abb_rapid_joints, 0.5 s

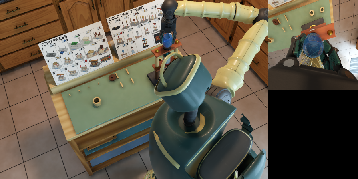R joints 153 81 38 124 103 93 -87, 536 -450 388, 0 1 -100, -80 -60 -1, 56. Torso joints 731. Base. Camera -193 465 1627, 42 -36 -83, -71 -70 -6
MoveAbsJ [152.7,80.6,37.9,124.2,103.2,93.2,-87.4], vmax, fine, tool0;
g_MoveTo 55.6;
Set_torso [731.2];
Set_base [0.0,0.0,0.0];

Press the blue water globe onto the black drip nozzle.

MoveAbsJ [152.2,80.8,37.5,124.5,102.5,92.5,-87.4], vmax, fine, tool0;
g_MoveTo 45.0;
Set_base [0.0,0.2,0.0];
